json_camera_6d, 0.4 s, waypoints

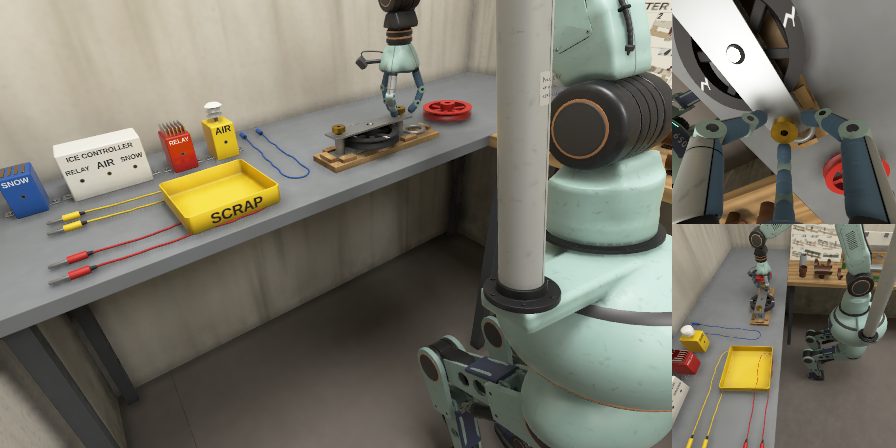R 158 -292 985, 8 84 53, 47 -50 73, 45, tips 0 -30 146, 26 15 146, -26 15 147. Base. Camera 1180, -8 -84 -53
{"arm": {"position": [0.158, -0.292, 0.985], "rotation": [-0.881, -0.188, 0.434, 0.466, -0.501, 0.729], "gripper": 0.045, "thumb": [0.000, -0.030, 0.146], "index": [0.026, 0.015, 0.146], "middle": [-0.026, 0.015, 0.147]}, "base": [0.000, 0.000, 0.000]}

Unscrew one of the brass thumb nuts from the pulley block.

{"arm": {"position": [0.158, -0.292, 0.985], "rotation": [-0.189, -0.506, 0.841, 0.979, -0.163, 0.122], "gripper": 0.045, "thumb": [0.000, -0.031, 0.146], "index": [0.026, 0.015, 0.146], "middle": [-0.026, 0.015, 0.147]}, "base": [0.000, 0.000, 0.000]}
